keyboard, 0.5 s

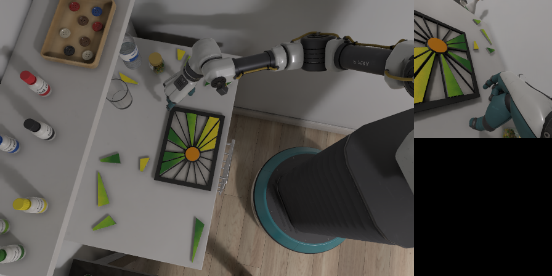R -95 985 378, -9 99 7, -79 -2 -61, 48, tips 15 4 124, 15 90 126, 7 44 74, -10 40 66, -21 39 59. Base. Camera 1038, -1 97 25, 100 1 0

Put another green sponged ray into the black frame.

> d6 w45 k2 e15 l1 x27 thumb 0 12 0 index 0 -13 0
